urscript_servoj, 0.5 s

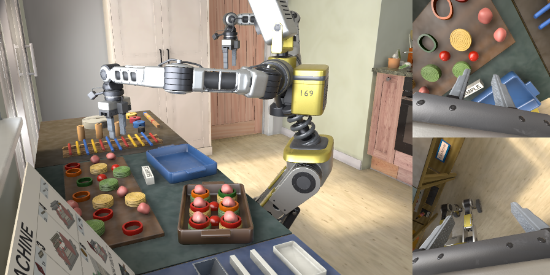R joints -9 128 29 109 -49 91 -147, 349 -307 311, 0 0 -100, 0 -100 0, 110. L joints 102 50 -103 68 -81 89 10, 533 372 143, 0 0 -100, -12 -99 0, 42. Torso joints 343. Base. Camera -219 1364 502, 37 -88 -30, -92 -38 -2
servoj([-0.1646, 2.2368, 0.4994, 1.9094, -0.8623, 1.5826, -2.5705]) # right
rq_move(0) # right
servoj([1.7723, 0.8746, -1.7986, 1.1866, -1.4195, 1.5531, 0.1798]) # left
rq_move(158) # left
set_torso([0.343])
set_base([0.000, 0.000, 0.0000])

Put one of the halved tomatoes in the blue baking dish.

servoj([1.7539, 0.8774, -1.8018, 1.1104, -1.4238, 1.5408, 0.3043]) # left
set_base([0.000, 0.000, -0.0003])
